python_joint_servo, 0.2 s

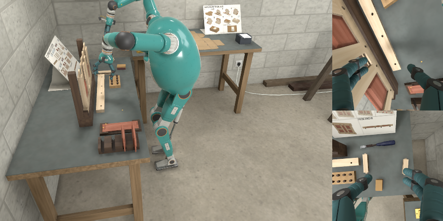R joints 45 120 -28 124 -75 63 -55, 404 -406 1023, 30 0 -95, -3 -100 -1, 68, tips 0 -43 145, 12 42 146, -12 42 146. L joints 115 68 -94 126 86 -71 56, 436 148 957, 24 0 -97, -86 47 -22, 88, tips 0 53 145, 12 -52 147, -12 -52 146. Torso joints 452. Base. Camera 352 1660 1703, -17 -80 -57, -98 20 1
right.servo_j([0.785, 2.086, -0.487, 2.157, -1.313, 1.095, -0.956])
right.gripper.move(0.068)
right.move_thumb(0.000, -0.043, 0.145)
right.move_index(0.012, 0.042, 0.146)
right.move_middle(-0.012, 0.042, 0.146)
left.servo_j([2.011, 1.180, -1.641, 2.198, 1.499, -1.235, 0.975])
left.gripper.move(0.088)
left.move_thumb(0.000, 0.053, 0.145)
left.move_index(0.012, -0.052, 0.147)
left.move_middle(-0.012, -0.052, 0.146)
torso.move(0.452)
base.move(0.000, 0.000, 0.000)

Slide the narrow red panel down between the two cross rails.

right.servo_j([0.784, 2.086, -0.487, 2.157, -1.314, 1.095, -0.955])
left.servo_j([1.966, 1.317, -1.685, 2.243, 1.489, -1.194, 0.700])
left.move_thumb(0.000, 0.054, 0.146)
